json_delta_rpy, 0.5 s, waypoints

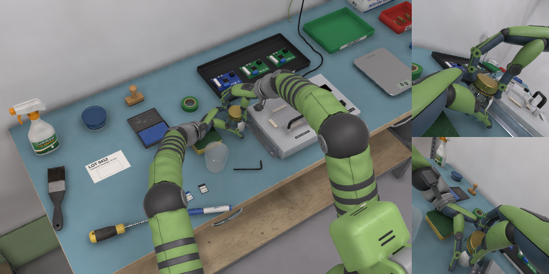R 697 -271 86, 9 4 -99, 92 38 10, 50, tips 14 10 149, 24 75 144, 5 75 144. L 681 -275 27, -44 -77 -46, -82 55 -16, 58, tips 15 -11 148, 24 -82 144, 6 -84 146. Camera -82 368 1248, 51 -34 -79, -53 -85 3

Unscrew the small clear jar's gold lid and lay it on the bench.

{"right": {"position": {"x": 1.2, "y": -0.9, "z": -0.9}, "rotation": {"roll": 0.3, "pitch": 0.0, "yaw": 25.4}, "grip": 0.30, "thumb": {"thumb_x": 3.6, "thumb_y": 41.8, "thumb_z": -2.3}, "index": {"index_x": -4.0, "index_y": -32.5, "index_z": -11.3}, "middle": {"middle_x": -0.2, "middle_y": -19.8, "middle_z": -6.5}}, "left": {"position": {"x": -0.7, "y": -0.5, "z": -0.9}, "rotation": {"roll": 0.1, "pitch": 0.1, "yaw": -0.2}, "grip": 0.37, "thumb": {"thumb_x": 1.9, "thumb_y": -34.4, "thumb_z": -1.8}, "index": {"index_x": -2.9, "index_y": 31.2, "index_z": -7.4}, "middle": {"middle_x": 0.0, "middle_y": 17.7, "middle_z": -4.1}}}
